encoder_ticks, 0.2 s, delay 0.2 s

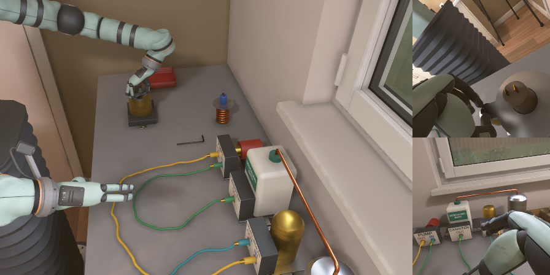R joints -14 39 1 138 50 -59 88, 383 -241 245, 36 70 -62, 89 -45 2, 81, tips 13 -10 103, 18 89 104, 3 90 105. L joints 53 40 -50 53 139 -131 -88, 461 283 110, 1 -1 -100, 89 45 0, 6, tips 14 -26 91, 15 -53 92, 6 -36 62. Torso joints 309. Base. Camera 473 -740 751, 16 76 -63, 98 -21 1
1894,2490,2059,3618,2615,1376,3045,81,13,-10,103,18,89,104,3,90,105,2655,2504,1483,2651,3632,554,1051,6,14,-26,91,15,-53,92,6,-36,62,309,0,0,2048

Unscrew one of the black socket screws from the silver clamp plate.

1893,2490,2060,3618,2615,1376,3045,81,13,-10,103,18,89,104,3,90,105,2684,2475,1444,2639,3636,453,986,0,14,-31,91,15,-45,92,5,-36,62,309,0,0,2048
